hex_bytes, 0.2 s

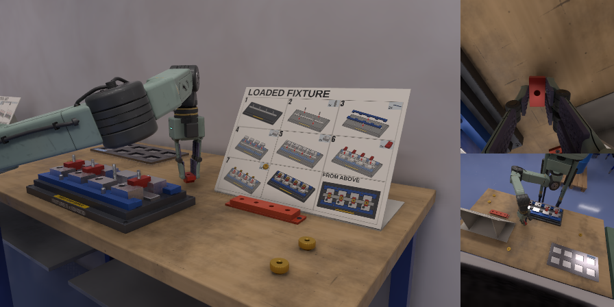R -117 258 945, 0 100 0, 90 0 43, 24. Base. Camera 1164, 0 22 98, 100 2 0

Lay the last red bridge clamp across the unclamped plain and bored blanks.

7FD80470D800800800FFF800800800
